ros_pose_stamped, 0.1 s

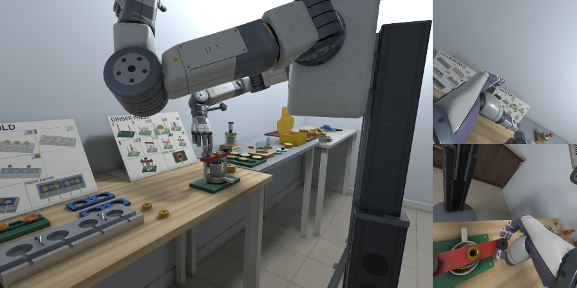R 450 -67 147, 0 0 -100, -61 80 0, 30, tips 18 25 124, 24 69 125, 6 70 125, -10 43 56, -22 42 51. L 552 136 605, 24 -91 -34, -95 -29 9, 96, tips 15 12 123, 21 -106 124, 4 -106 125, -13 -107 122, -28 -104 102. Base. Camera 2 779 368, 42 -89 -19, -90 -43 1
right_pose: {position: {x: 0.4503, y: -0.0674, z: 0.1472}, orientation: {x: -0.320, y: 0.947, z: 0.001, w: 0.001}}
right_gripper: {position: 0.0297}
right_thumb: {thumb_x: 0.0182, thumb_y: 0.0247, thumb_z: 0.1239}
right_index: {index_x: 0.0241, index_y: 0.0689, index_z: 0.1247}
right_middle: {middle_x: 0.0060, middle_y: 0.0698, middle_z: 0.1250}
right_ring: {ring_x: -0.0100, ring_y: 0.0429, ring_z: 0.0557}
right_little: {little_x: -0.0219, little_y: 0.0419, little_z: 0.0508}
left_pose: {position: {x: 0.5525, y: 0.1365, z: 0.6054}, orientation: {x: 0.673, y: -0.465, z: 0.438, w: 0.372}}
left_gripper: {position: 0.0960}
left_thumb: {thumb_x: 0.0150, thumb_y: 0.0120, thumb_z: 0.1231}
left_index: {index_x: 0.0211, index_y: -0.1056, index_z: 0.1242}
left_middle: {middle_x: 0.0040, middle_y: -0.1062, middle_z: 0.1253}
left_ring: {ring_x: -0.0126, ring_y: -0.1069, ring_z: 0.1215}
left_little: {little_x: -0.0281, little_y: -0.1044, little_z: 0.1022}
base: {forward: 0.0000, left: 0.0000, turn_left: 0.000}

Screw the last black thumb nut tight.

right_pose: {position: {x: 0.4501, y: -0.0661, z: 0.1472}, orientation: {x: -0.554, y: 0.832, z: 0.001, w: 0.000}}
right_gripper: {position: 0.0295}
right_thumb: {thumb_x: 0.0170, thumb_y: 0.0249, thumb_z: 0.1234}
right_index: {index_x: 0.0241, index_y: 0.0682, index_z: 0.1246}
right_middle: {middle_x: 0.0060, middle_y: 0.0692, middle_z: 0.1249}
right_ring: {ring_x: -0.0101, ring_y: 0.0432, ring_z: 0.0555}
right_little: {little_x: -0.0213, little_y: 0.0411, little_z: 0.0514}
left_pose: {position: {x: 0.5524, y: 0.1374, z: 0.6053}, orientation: {x: 0.673, y: -0.465, z: 0.438, w: 0.373}}
